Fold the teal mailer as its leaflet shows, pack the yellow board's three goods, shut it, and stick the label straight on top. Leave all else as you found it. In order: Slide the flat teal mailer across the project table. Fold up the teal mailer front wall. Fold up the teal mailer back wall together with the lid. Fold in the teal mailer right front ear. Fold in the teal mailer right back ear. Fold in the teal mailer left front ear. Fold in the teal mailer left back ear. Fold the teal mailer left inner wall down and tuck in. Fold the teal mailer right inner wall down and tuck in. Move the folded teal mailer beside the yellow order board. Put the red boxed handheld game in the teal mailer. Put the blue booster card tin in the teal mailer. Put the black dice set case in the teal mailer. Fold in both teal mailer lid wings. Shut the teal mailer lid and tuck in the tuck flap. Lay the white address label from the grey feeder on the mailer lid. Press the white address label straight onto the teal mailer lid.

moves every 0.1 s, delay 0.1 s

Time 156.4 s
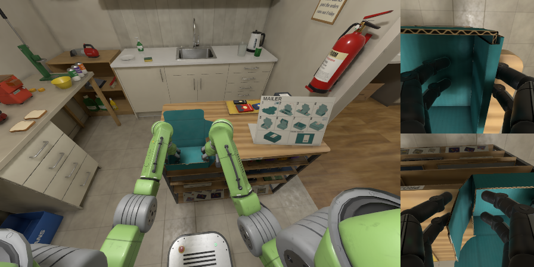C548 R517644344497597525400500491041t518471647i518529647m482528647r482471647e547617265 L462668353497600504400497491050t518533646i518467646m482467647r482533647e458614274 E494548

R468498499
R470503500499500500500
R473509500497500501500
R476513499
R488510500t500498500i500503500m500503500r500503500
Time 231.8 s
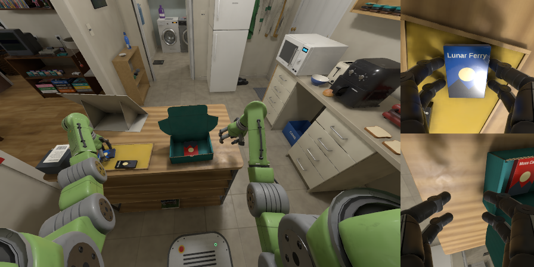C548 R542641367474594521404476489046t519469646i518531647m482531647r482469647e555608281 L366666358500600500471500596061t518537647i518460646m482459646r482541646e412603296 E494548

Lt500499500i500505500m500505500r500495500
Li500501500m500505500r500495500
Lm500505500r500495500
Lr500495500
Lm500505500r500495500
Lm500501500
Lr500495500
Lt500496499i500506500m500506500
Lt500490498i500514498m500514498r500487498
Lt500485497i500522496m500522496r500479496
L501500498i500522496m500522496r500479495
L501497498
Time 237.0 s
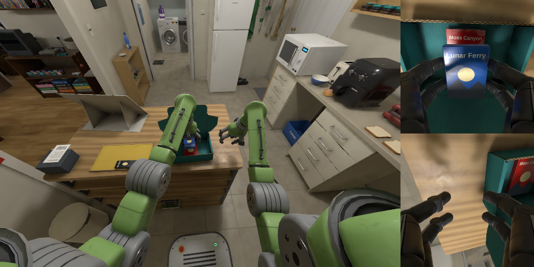C548 R542640367474594521404476489046t519469646i518531647m482531647r482469647e555607281 L490646367500600501401500487056t518534646i518462646m482463646r482535646e470592292 E494548

L504526504
L501528500
L499529498
L498525498
L499518498
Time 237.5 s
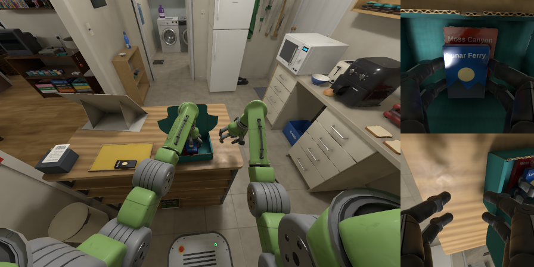C548 R542640367474594521404476489046t519469646i518531647m482531647r482469647e555607281 L491660368500600500401500487056t518534646i518462646m482463646r482535646e471599294 E494548

L500510499t500493499i500511499m500510499r500490499
Lt500499500i500501500m500501500r500499500
L499500499t500501500i500499500m500499500r500501500
Lt500501500i500499500m500499500r500502500
Lt500502500i500498500m500498500r500502500
Lt500503500i500498500m500498500r500503500
Lt500509500i500493500m500493500r500509500
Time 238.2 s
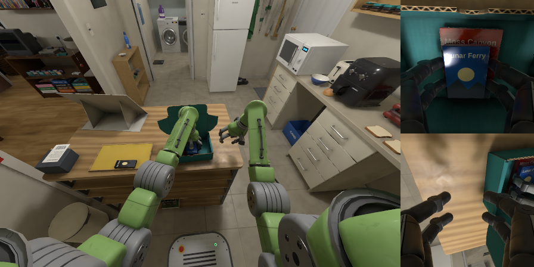C548 R542640367474594521404476489046t519469646i518531647m482531647r482469647e555607281 L491662369500600500401500487062t518537647i518459647m482460646r482537646e471600294 E494548

Li500494500m500494500r500510500
Lt500505500i500497500m500497500r500510500
Li500501500r500507500
L499490499r500502500
L499474499r500498500
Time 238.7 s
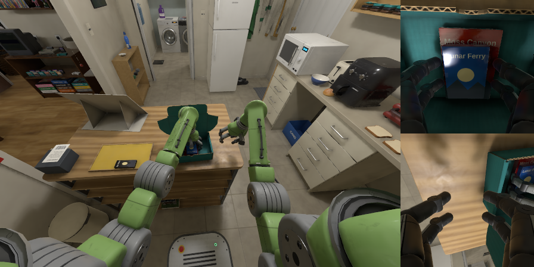C549 R542640367474594521404476489046t519469646i518531647m482531647r482469647e555607281 L491662368500600500401500487074t518545647i518454647m482454646r482548646e471599293 E494548

L498463498r500497500
L495462497500501500500
L485469495499504500500t500495500i500505500m500505500r500495500
L470480491499507500500r500494500
L458489487499509500500t500495500i500505500m500505500
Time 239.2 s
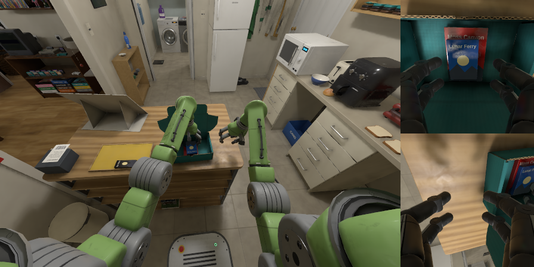C548 R542640367474594521404476489046t519469646i518531647m482531647r482469647e555607281 L487646367500600501400500491069t518542647i518457647m482457646r482544646e467593291 E494548

L450495485500511500500t500496500i500504500m500505500r500495500
L447498484500512500500t500496500i500506500m500506500r500494500
L446499484499512500500t500499500i500502500m500502500r500498500
L447499484499512501500
L447499485499513501500
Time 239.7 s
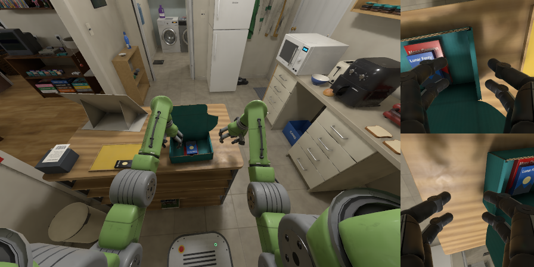C548 R542640367474594521404476489046t519469646i518531647m482531647r482469647e555607281 L461644360501600501401501511058t518537647i518463647m482463646r482537646e456596283 E494548

L449499485499513501500
L452499486500513501500
L460501488500514501500
L469502490500517501500
L477503492500518500500
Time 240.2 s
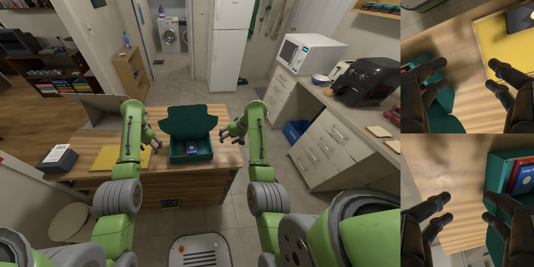C548 R542640367474594521404476489046t519469646i518531647m482531647r482469647e555607281 L437644353500600500407500536059t518538647i518463647m482462646r482538646e448600278 E494548

L480503493500518500500
L481504494500519501500
L482504494500519501500
L482504493500519501500
L482503493500519500500
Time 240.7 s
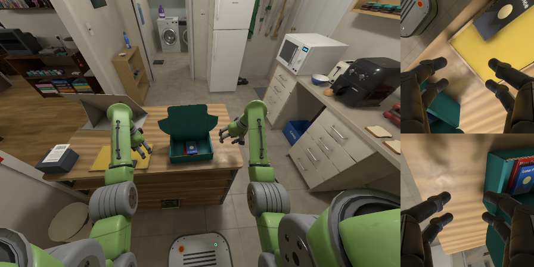C548 R542640367474594521404476489046t519469646i518531647m482531647r482469647e555607281 L426646350500600500425500566059t518538647i518463647m482462646r482538646e445603277 E494548

L482503494500519500500
L481503494500518501500
L482504494500519501500
L482504494500519500500
L482503494500519500500
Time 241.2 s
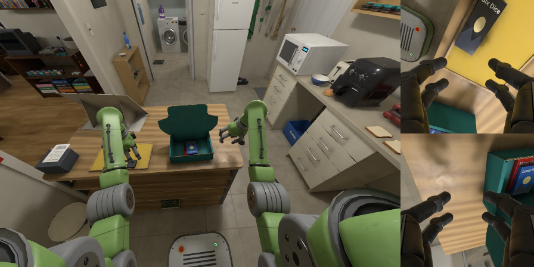C548 R542640367474594521404476489046t519469646i518531647m482531647r482469647e555607281 L416648347500600500452500588059t518538647i518463647m482462646r482538646e441607277 E494548

L481503493500518500500
L482503493500518501500e493501499
L481503493500519501500e493499498
Re500498501 L482504493500519500500e493503500
L482504494501519500500
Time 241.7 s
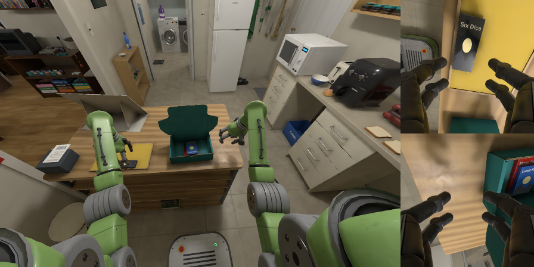C548 R542641367474594521404476489046t519469646i518531647m482531647r482469647e555607281 L406651344500600500485500599059t518538647i518463647m482462646r482538646e437609276 E494548

L486502495501515500500
L493501497
hold
L501498499500500501500
hold
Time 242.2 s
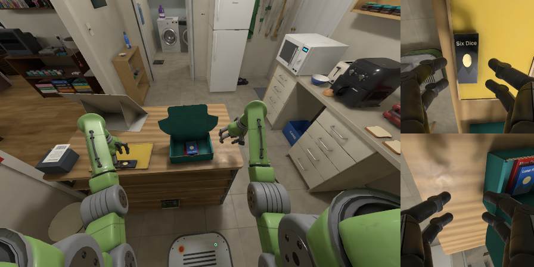C548 R542640367474594521404476489046t519469646i518531647m482531647r482469647e556606281 L401652343501600500501500600059t518538647i518463647m482462646r482538646e436610276 E494548

L501504499500499500500
L501514498500497500500
L500521498500495500500
L501523498500495500500
L501521498500496500500
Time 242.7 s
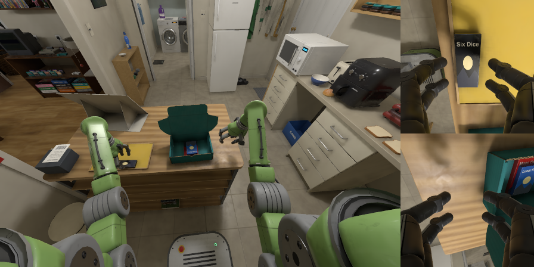C548 R542640367474594521404476489046t519469646i518531647m482531647r482469647e555606281 L402658342500600500497500600059t518538647i518463647m482462646r482538646e436614276 E494548

L501517498
L500511499
hold
L500500499
hold
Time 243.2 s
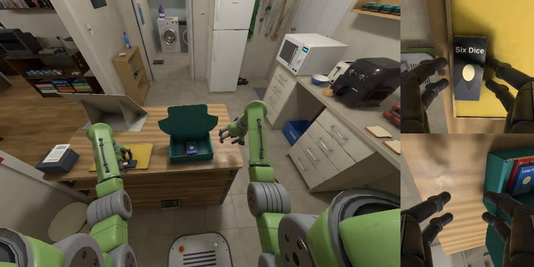C548 R542640367474594521404476489046t519469646i518531647m482531647r482469647e555606281 L402665342500600500494500600059t518538647i518463647m482462646r482538646e436617275 E494548

Lt500495500i500505500m500505500r500495500
hold
Lt500495500i500505500m500505500
Lt500495500i500505500m500505500r500495500
Lt500495500i500505500m500505500r500495500
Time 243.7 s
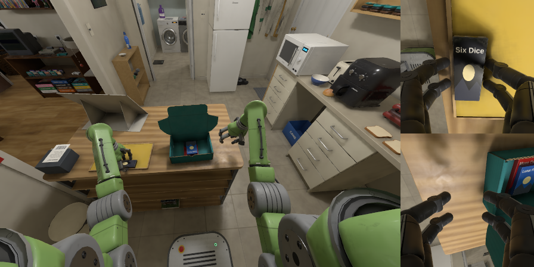C548 R542640367474594521404476489046t519469646i518531647m482531647r482469647e555606281 L402665342500600500494500600048t518532647i518468647m482468647r482533646e436617275 E494548

Lt500495500i500505500m500505500
Lt500499500i500505500m500505500r500496500
Li500501500m500501500r500501500
Lt500493498i500508498m500507498r500493499
Lt500487497i500515496m500514496r500485496
Lt500483495i500521493m500520494r500478494
Lr500480494
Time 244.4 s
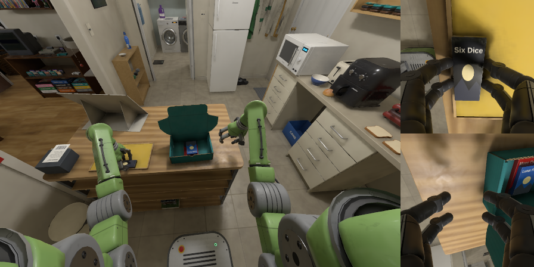C548 R542640367474594521404476489046t519469646i518531647m482531647r482469647e555606281 L402665342500600500494500600041t518529647i518472647m482472646r482529646e436617275 E494548

L501497499t500485496m500520494
L501494499
L501484499i500522493
L501470499500499500500
L503465500500497500500
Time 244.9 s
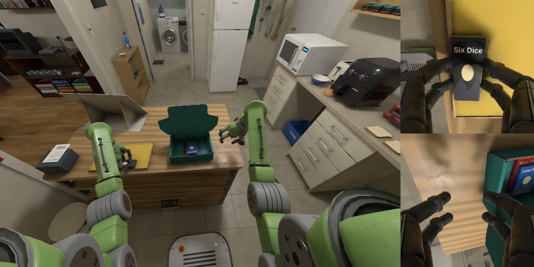C549 R542640367474594521404476489046t519469646i518531647m482531647r482469647e556606281 L402660342500600500494500600040t518528646i518472647m482473646r482528646e437614275 E494548

L507469500500494500500
L511478502500489500500
L514486504500485500500
L517492505500482500500
L518495505500481500500
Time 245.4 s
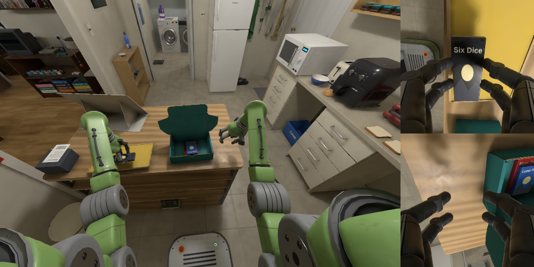C548 R542640367474594521404476489046t519469646i518531647m482531647r482469647e555606281 L407648344500600501476499597039t518528646i518472647m482472646r482528646e438606276 E494548

L519496505500481500500
L518496505499481500500
L518496505500481499500
L518495505500481499500
L519496504500481500500
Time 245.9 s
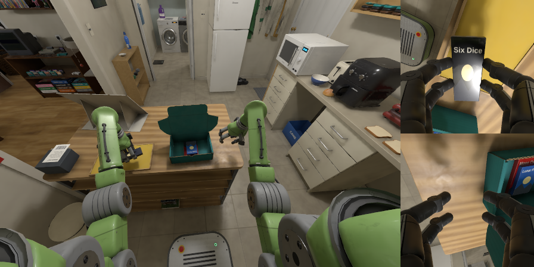C548 R542640367474594521404476489046t519469646i518531647m482531647r482469647e555606281 L416647347500600500444500583039t518528646i518472647m482472646r482528646e442603276 E494548

L518495505500481500500
L518496505500482500500
L518495505500482499500
L518495505500481499500
L518495505501481500500
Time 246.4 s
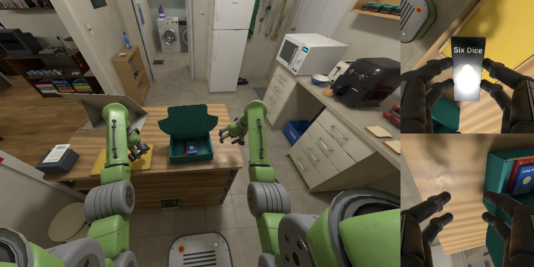C548 R542640367474594521404476489046t519469646i518531647m482531647r482469647e555606281 L425645350500600500419500559039t518528646i518472647m482472646r482528646e445598278 E494548

L518496504500481500500
L519496504500481500500
L519495505500481500500
L518496505500481500500
L521496505501482499500
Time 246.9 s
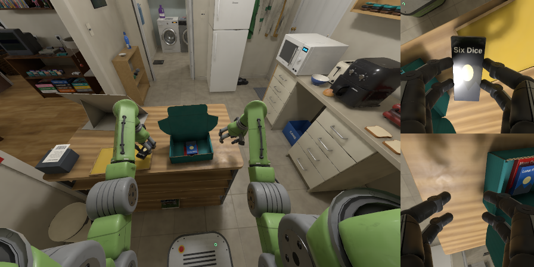C548 R542640367474594521404476489046t519469646i518531647m482531647r482469647e555606281 L435643353500600500404500527039t518528646i518472647m482472646r482528646e449595279 E494548

L526497506501484499500
L534498507500487500500
L542498509501490500500
L549499509501492500500
L553500510501493499500
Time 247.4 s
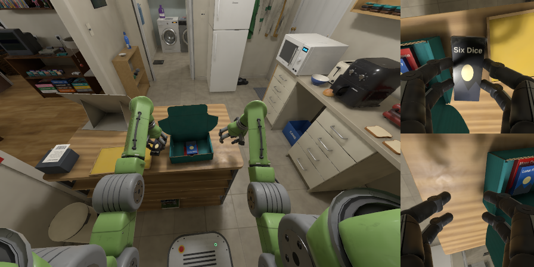C548 R542640367474594521404476489046t519469646i518531647m482531647r482469647e555606281 L453642358500600501400500502039t518528646i518472647m482472646r482528646e456592281 E494548

L553500510502494499500
L553500510502494499500
L553500510502494500500
L553500510501494500500
L542500508501495499500
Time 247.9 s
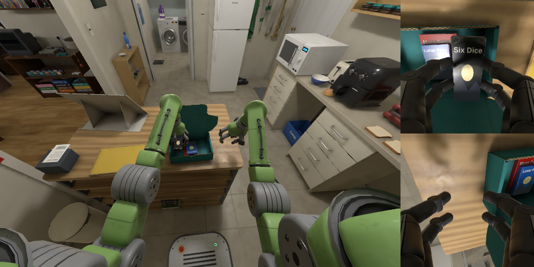C548 R542640367474594521404476489046t519469646i518531647m482531647r482469647e555606281 L481642364499600503400499490039t518528646i518472647m482472646r482528646e467589288 E494548

L521500504
L504499500
hold
hold
hold
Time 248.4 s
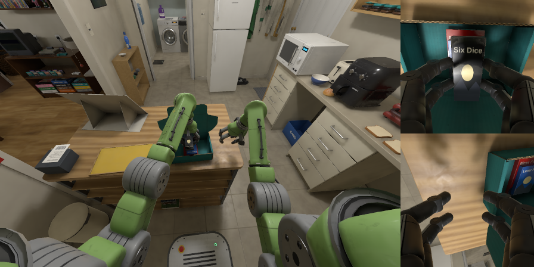C549 R542640367474594521404476489046t519469646i518531647m482531647r482469647e555606281 L489643366500600503401500487039t518528646i518472647m482472646r482528646e469588289 E494548

L499500499
L498500499
hold
L498499498
hold
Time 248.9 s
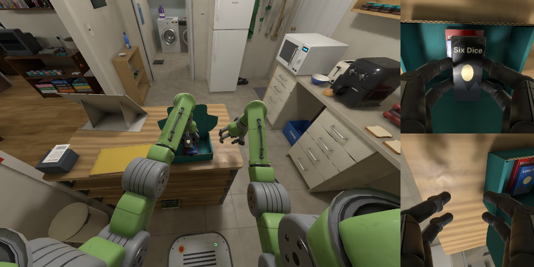C549 R542640367474594521404476489046t519469646i518531647m482531647r482469647e555606281 L488643366500600503401500487039t518528646i518472647m482472646r482528646e469588289 E494548

hold
L504509504499500500500
L507518507497500500500
L506521506497500500500
L502520502
